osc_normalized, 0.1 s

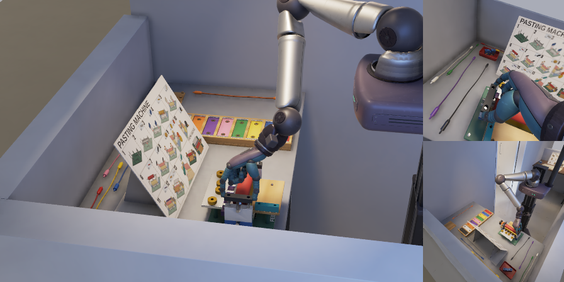R 435 144 134, 0 40 -92, 100 -1 0, 47, tips 15 4 125, 15 89 125, 7 45 63, -10 42 57, -22 41 51. Base. Camera 221 1437 1156, 18 -82 -54, -98 -20 -3

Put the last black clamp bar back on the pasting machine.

[-0.001, 0.001, -0.003, 0.000, 0.000, 0.000, 0.33, 0.000, 0.000, 0.000, 0.000, 0.000, 0.000, 0.000, 0.000, 0.000, 0.000, 0.000, 0.000, 0.000, 0.000, 0.000, 0.000, 0.000, 0.000]
